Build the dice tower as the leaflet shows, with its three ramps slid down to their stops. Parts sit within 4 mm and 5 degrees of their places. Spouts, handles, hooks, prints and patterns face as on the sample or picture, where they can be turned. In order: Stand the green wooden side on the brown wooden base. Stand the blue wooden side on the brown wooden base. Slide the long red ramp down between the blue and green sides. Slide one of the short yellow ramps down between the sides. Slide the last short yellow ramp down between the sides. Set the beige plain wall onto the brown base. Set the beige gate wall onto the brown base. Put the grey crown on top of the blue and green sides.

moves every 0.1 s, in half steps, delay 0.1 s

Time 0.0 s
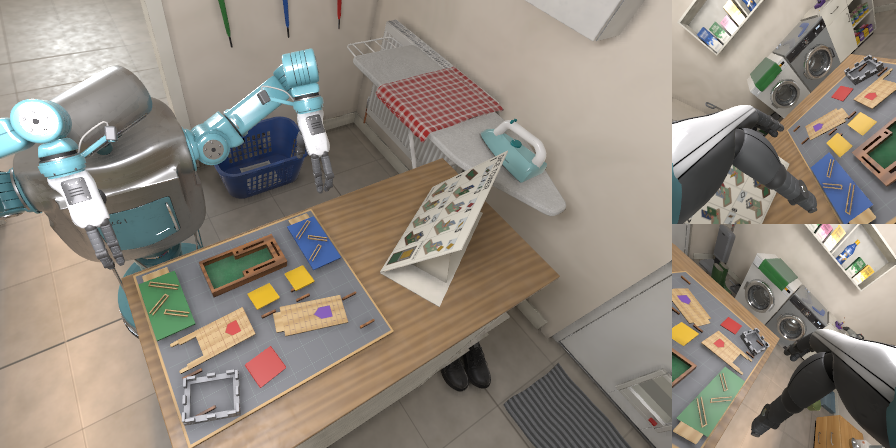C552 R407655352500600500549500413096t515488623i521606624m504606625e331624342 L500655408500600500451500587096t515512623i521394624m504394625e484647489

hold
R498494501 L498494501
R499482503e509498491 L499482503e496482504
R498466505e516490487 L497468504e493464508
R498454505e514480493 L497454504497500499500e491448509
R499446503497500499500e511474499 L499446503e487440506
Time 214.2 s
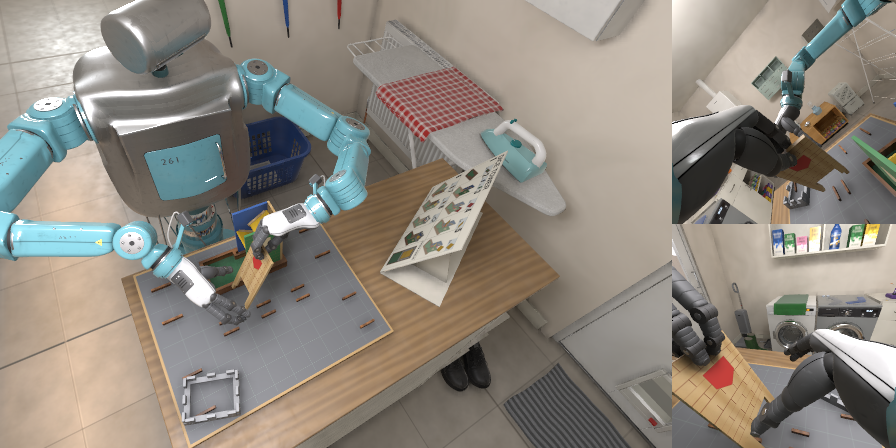C552 R462687341564572526541496409096t515488623i521606624m504606626e349648349 L476670361463590476576544548000t515461624i521446625m504445625e523662448

R440538424491510533500e486474504 L444478498526486479500
R448538427491510533500e499480503 L444486508521488479500
R462538429491512533500e520488500 L445496524517492481500i497513494
R485540434489512534500e547490498 L446508541513498481500
R506546438489510534500e570494498 L448520560509506482500
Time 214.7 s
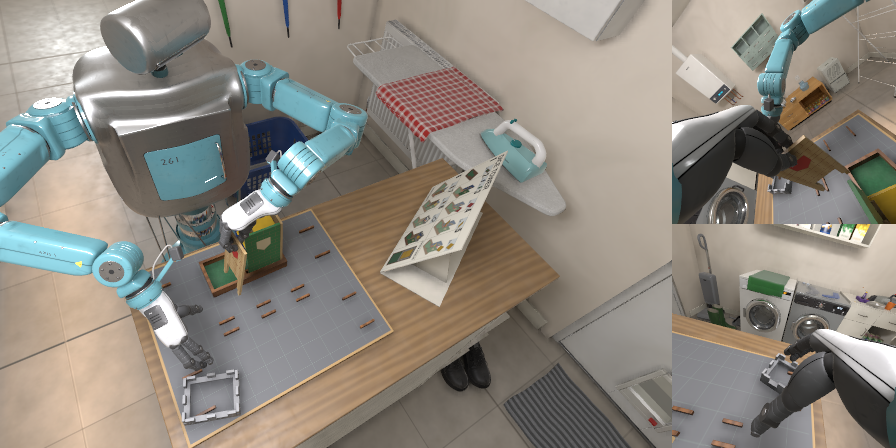C552 R448698321541590514533500405096t515488623i521606624m504606626e348642350 L462667364483598493577518561000t515461624i523446625m503445625e520647441

R520548440490512536500 L453528570507510486500
R527548441490512536500 L462530569503510488500
R531546444489510534500 L477528555502508490500t503474488i497514493
R530546446488510532500 L494524538502506495500
R526538457490510525500 L505518524
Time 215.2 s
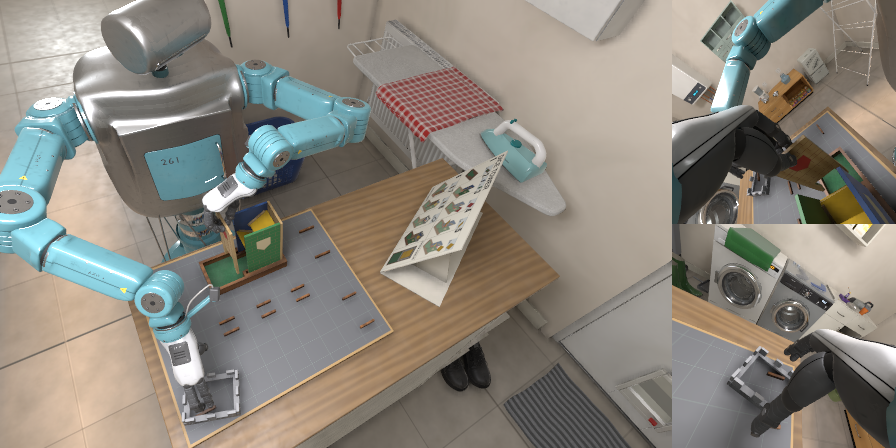C552 R453711305512599504524501403096t515488623i521606624m504606626e371644351 L452674380495600497583505556000t515460624i522445625m503445625e522645445

R520526471492506517500 L508510512502502499500i498516493
R510514484495504509500 L504504505
hold
Li500518492
R500500500500500500500
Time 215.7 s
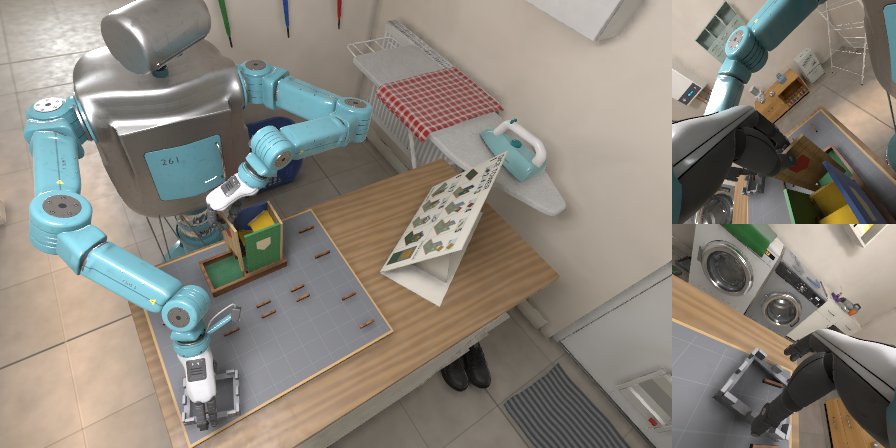C552 R456716299501600499519499402096t515488623i521606624m504606626e386650355 L454676383496600498583504555000t515460624i519445625m503446625e523646447

hold
hold
hold
hold
L504500503500504500500
L506504504498510501500
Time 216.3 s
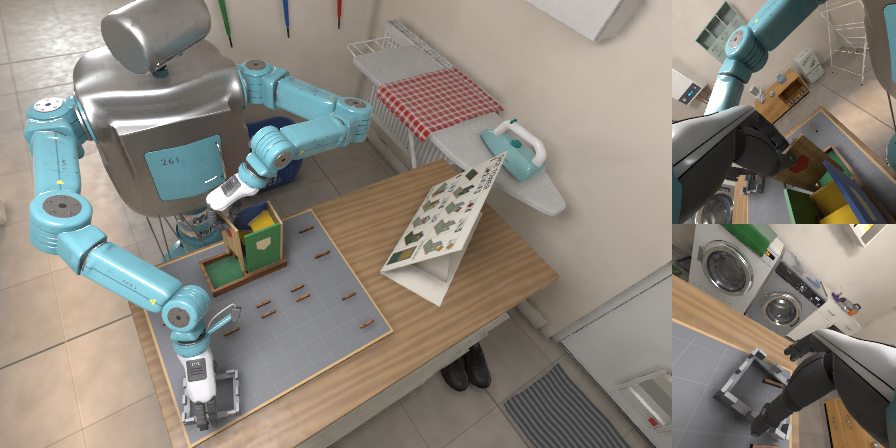C552 R456716299501600499519499402096t515488623i521606624m504606626e386650355 L454676383496600498583504555000t515460624i518445625m503447625e523646447

L510506507499518503500
L513510509501524502500t502475488i502519491
L515510508501524502500
L512508507499518503500
L510506507500510500500t502475489i500517493
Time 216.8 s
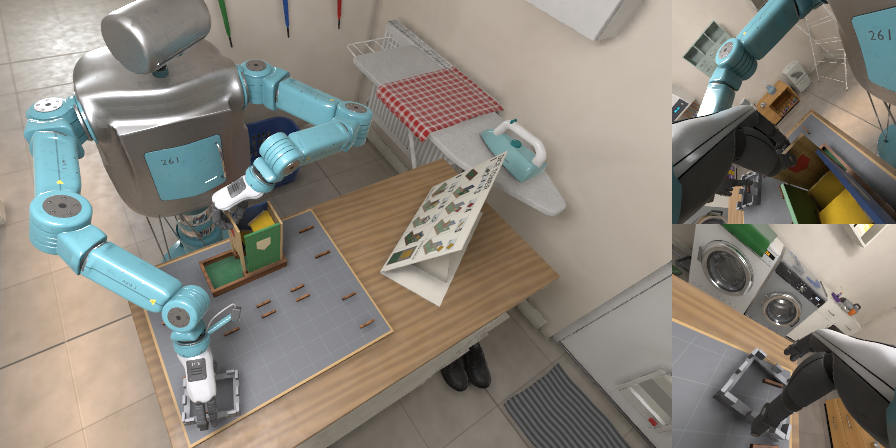C552 R456716299501600499519499402096t515488623i521606624m504606626e386650355 L456678385494600499591506541000t515460624i520445625m503446625e524650447

L507504506
Li498515494m501509495
Li496513494
hold
Li498515493
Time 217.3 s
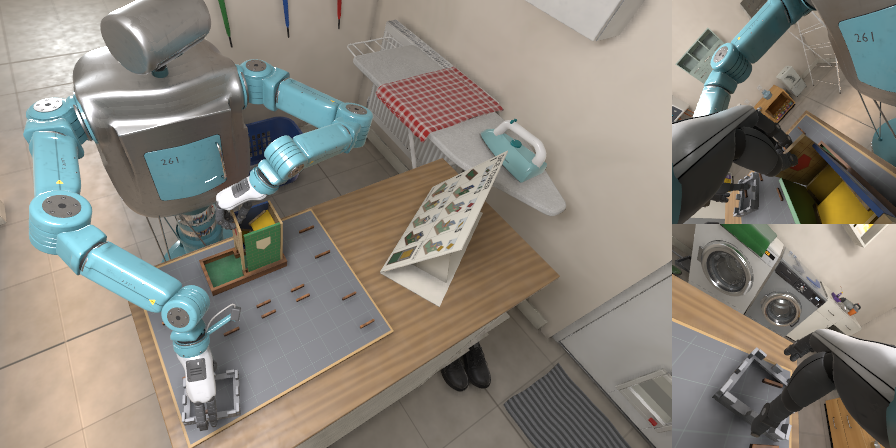C552 R456716299501600499519499402096t515488623i521606624m504606626e386650355 L458679386494600499593506537000t516461624i522445625m503446625e524651448

hold
L500500500
hold
hold
L500500500500498500500
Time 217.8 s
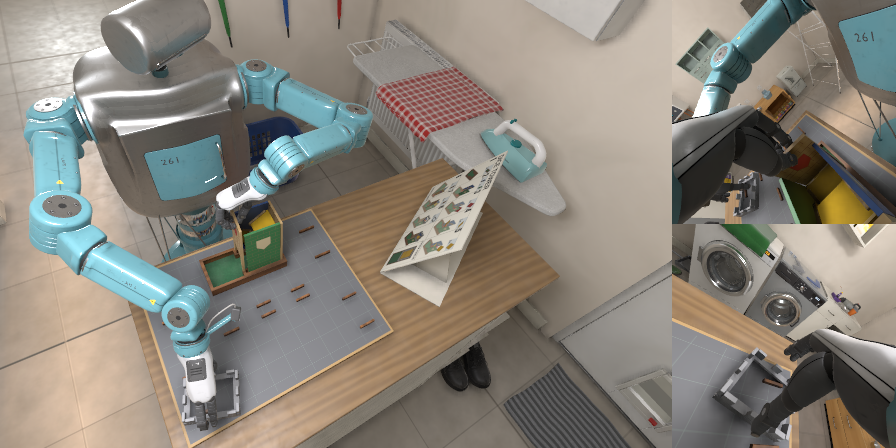C552 R456716299501600499519499402096t515488623i521606624m504606626e386650355 L458679386494600499593506537000t516461624i524445625m503446625e524651448

L500500500500496500500
L500500500502494499500
L500502500504492498500
L500502500502492499500e502488504
L500500500502494499500
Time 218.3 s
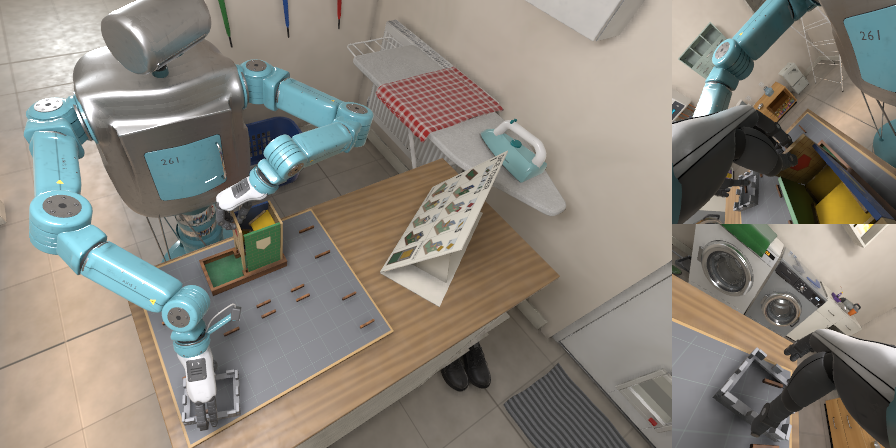C552 R456716299501600499519499402096t515488623i521606624m504606626e386650355 L458679386495600500591505541000t516461624i524445625m503446625e524651448

hold
hold
Li496515493m501510494
hold
hold
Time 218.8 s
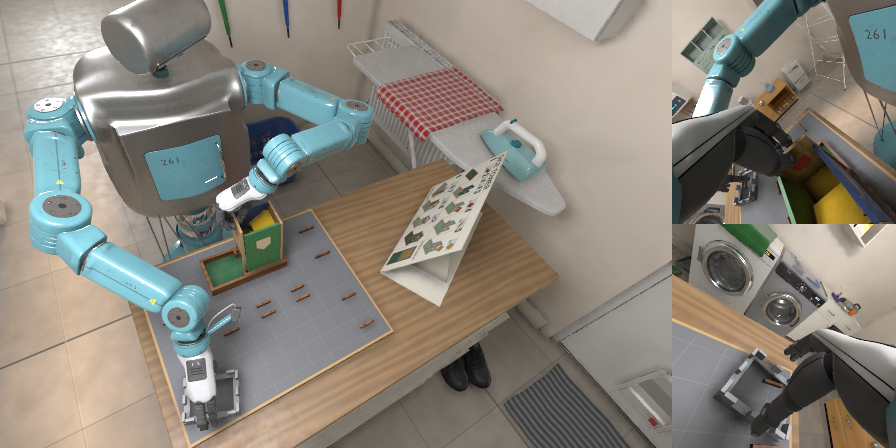C552 R456716299501600499519499402096t515488623i521606624m504606626e386650355 L458679386495600500590504543000t516461624i523445625m503446625e525649449

Li499517492m502509495
hold
hold
hold
L501500502497504499500i497515493m501511494
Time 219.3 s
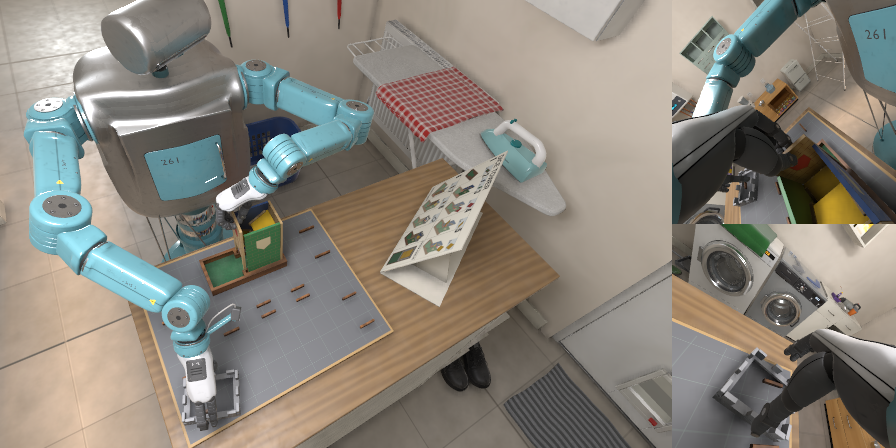C552 R456716299501600499519499402096t515488623i521606624m504606626e386650355 L458679386495600500590504543000t516461624i523446625m504446624e525649449

L501500502497506499500
L502502504497506499500
L501504502499504498500
L501506502
L500510500500502500500
